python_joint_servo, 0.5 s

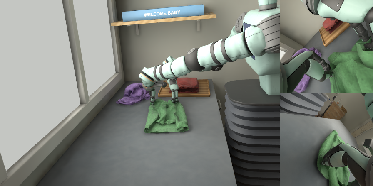R joints 29 36 -25 99 106 -100 -29, 421 -157 807, 0 0 -100, -10 99 0, 0, tips 13 41 104, 17 53 105, 3 50 105. L joints 81 -11 -60 11 112 -56 -44, 543 -157 798, 0 0 -100, -18 98 0, 0, tips 11 -27 104, 17 -39 104, 6 -40 105. Torso joints 250. Base. Camera 323 1092 1290, 21 -92 -32, -98 -19 -9
right.servo_j([0.511, 0.637, -0.428, 1.725, 1.846, -1.748, -0.514])
right.gripper.move(0.000)
right.move_thumb(0.013, 0.041, 0.104)
right.move_index(0.017, 0.053, 0.105)
right.move_middle(0.003, 0.050, 0.105)
left.servo_j([1.405, -0.200, -1.041, 0.194, 1.954, -0.984, -0.776])
left.gripper.move(0.000)
left.move_thumb(0.011, -0.027, 0.104)
left.move_index(0.017, -0.039, 0.104)
left.move_middle(0.006, -0.040, 0.105)
torso.move(0.250)
base.move(0.000, 0.000, 0.000)

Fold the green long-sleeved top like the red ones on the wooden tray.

right.servo_j([0.459, 0.675, -0.406, 1.789, 1.838, -1.725, -0.473])
right.move_thumb(0.015, 0.059, 0.095)
right.move_index(0.017, 0.040, 0.101)
right.move_middle(0.004, 0.042, 0.102)
left.servo_j([1.404, -0.200, -1.041, 0.195, 1.954, -0.983, -0.777])
left.move_thumb(0.015, -0.049, 0.096)
left.move_index(0.016, -0.027, 0.098)
left.move_middle(0.004, -0.034, 0.101)
